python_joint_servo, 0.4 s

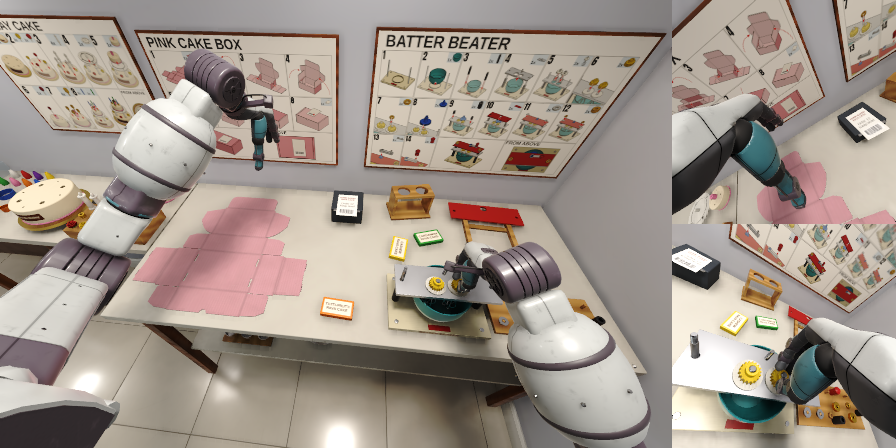R joints 7 32 -10 134 11 -95 40, 493 -270 160, 0 0 -100, 97 -25 0, 13, tips 19 40 152, 34 71 153, 9 77 155. L joints 53 39 -26 103 39 -92 28, 742 287 350, 0 0 -100, -100 0 0, 119, tips 21 13 152, 30 -130 154, 6 -130 154. Torso joints 569. Base. Camera 104 10 749, 68 8 -73, 12 -99 0
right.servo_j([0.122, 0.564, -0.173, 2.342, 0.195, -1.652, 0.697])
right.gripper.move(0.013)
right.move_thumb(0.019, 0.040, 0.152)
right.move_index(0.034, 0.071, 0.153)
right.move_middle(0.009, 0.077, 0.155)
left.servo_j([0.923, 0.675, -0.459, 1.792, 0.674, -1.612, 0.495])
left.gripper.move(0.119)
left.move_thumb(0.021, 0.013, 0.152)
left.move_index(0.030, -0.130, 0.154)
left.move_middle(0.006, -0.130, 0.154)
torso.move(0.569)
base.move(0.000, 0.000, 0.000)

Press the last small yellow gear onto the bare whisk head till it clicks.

right.servo_j([0.118, 0.563, -0.174, 2.338, 0.194, -1.646, 0.697])
right.gripper.move(0.044)
right.move_thumb(0.022, 0.024, 0.153)
right.move_index(0.034, 0.089, 0.154)
right.move_middle(0.009, 0.088, 0.154)
left.servo_j([0.923, 0.676, -0.459, 1.794, 0.675, -1.613, 0.496])
